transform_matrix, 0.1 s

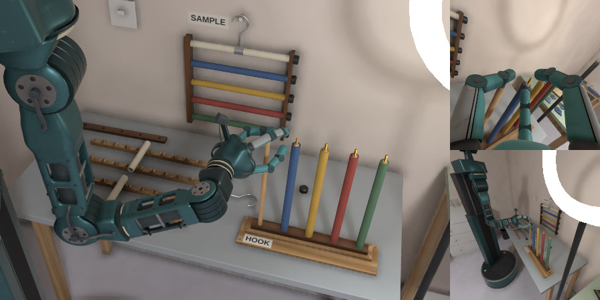R 516 54 1059, 95 30 4, 30 -95 -2, 36, tips 0 -27 153, 23 13 152, -23 13 153. Base. Camera 139 -746 1759, 23 73 -64, 96 -29 2
matrix: -0.027 0.301 0.953 0.516 -0.032 -0.954 0.300 0.054 0.999 -0.023 0.035 1.059; gripper: 0.036; thumb: 0.000 -0.027 0.153; index: 0.023 0.013 0.152; middle: -0.023 0.013 0.153
base: 0.000 0.000 0.000

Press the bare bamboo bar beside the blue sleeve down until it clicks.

matrix: -0.006 0.300 0.954 0.516 0.003 -0.954 0.300 0.054 1.000 0.005 0.005 1.061; thumb: 0.000 -0.026 0.153; index: 0.023 0.014 0.152
